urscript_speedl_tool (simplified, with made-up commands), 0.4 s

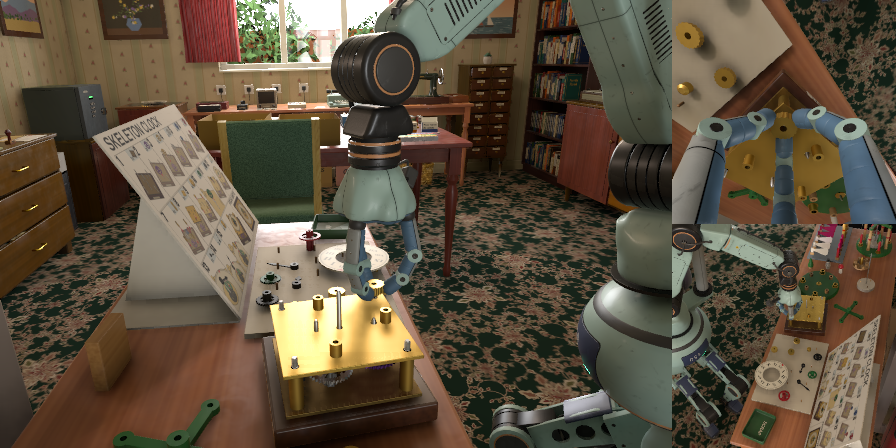R 42 264 530, 0 100 0, 44 0 -90, 19, tips 0 -17 147, 15 9 146, -15 9 147. Base. Camera 360, -1 33 94, 100 2 0

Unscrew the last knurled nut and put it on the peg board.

speedl(in_tool([0.001, 0.000, -0.005, 0.00, -0.01, -2.09]), a=5)
rq_move(248)
set_thumb([0.000, 0.000, 0.000])
set_index([0.000, 0.000, 0.000])
set_middle([0.000, 0.000, 0.000])
set_base([0.000, 0.000, 0.000])
